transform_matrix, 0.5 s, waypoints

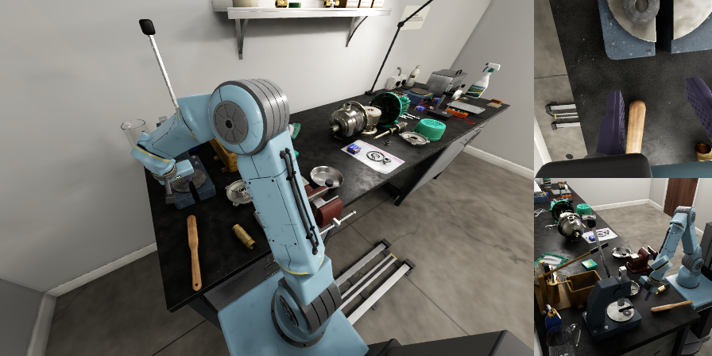R 554 198 1059, 34 3 -94, 9 -100 0, 52. Camera 10 142 1506, 62 -38 -69, -52 -85 0
matrix: 0.935 0.088 0.344 0.554 0.084 -0.996 0.029 0.198 0.345 0.002 -0.939 1.059; gripper: 0.052

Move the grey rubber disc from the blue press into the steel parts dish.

matrix: 0.881 0.092 0.464 0.646 0.057 -0.994 0.088 0.196 0.469 -0.051 -0.881 0.974
